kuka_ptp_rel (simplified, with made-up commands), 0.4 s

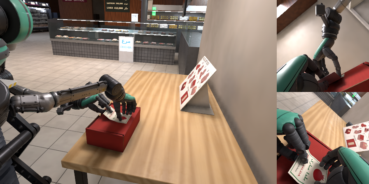R joints 59 1 -73 62 68 -47 -26, 494 177 96, 6 7 -100, 24 97 8, 35, tips 15 22 124, 21 72 125, 4 72 125, -13 72 121, -27 75 109. L joints -27 -2 4 107 149 -23 -145, 431 190 100, 85 -16 -50, -50 1 -86, 0, tips 15 -41 123, 16 -53 125, 6 -45 63, -10 -43 56, -22 -42 50. Torso joints 332. Base. Camera 603 -472 487, -6 92 -39, 100 8 4

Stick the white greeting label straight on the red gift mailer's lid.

R: GRIP(34.8)
L: SET_thumb({thumb_x 0.1, thumb_y 4.9, thumb_z 0.2})
L: SET_index({index_x -1.0, index_y -5.1, index_z 0.2})
